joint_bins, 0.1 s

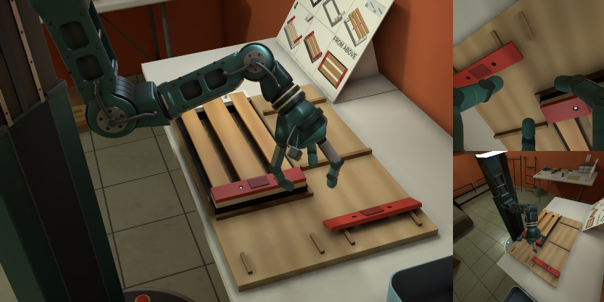R joints -33 3 106 -33 -72 -129, 446 165 916, 17 6 -98, -95 27 -15, 71, tips 0 -44 153, 39 23 152, -36 21 153. Torso joints 786. Base. Camera 700 -623 1590, -39 70 -59, 90 43 -7

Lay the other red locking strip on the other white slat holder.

136 132 118 139 156 109 123 128 128 128 128 128 128 128 128 128 128 128 128 128
